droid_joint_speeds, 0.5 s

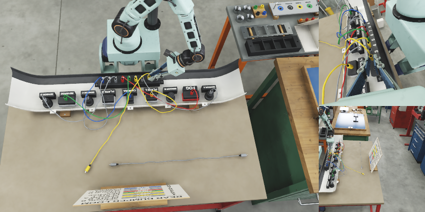R joints -64 27 -5 129 -21 67 165, 213 119 95, 0 -71 -70, -100 0 0, 13. Torso joints 387. Base. Camera 963 35 1397, -41 7 -91, 7 100 5

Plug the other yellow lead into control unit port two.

[0.00, 0.07, 0.00, 0.00, -0.01, -0.06, 0.02, 1.00, 0.000, 0.000, 0.000, 0.000]
